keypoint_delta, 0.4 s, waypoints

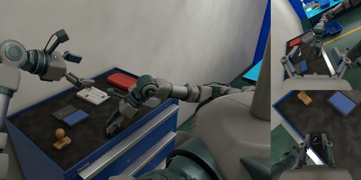R -104 617 766, -64 76 -7, -10 1 99, 34. L -150 328 661, 70 46 55, 44 33 -84, 96. Base. Camera 1621, -1 51 86, 100 1 0

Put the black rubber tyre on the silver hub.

R476499496515514537521513470 L500500499 B500500500
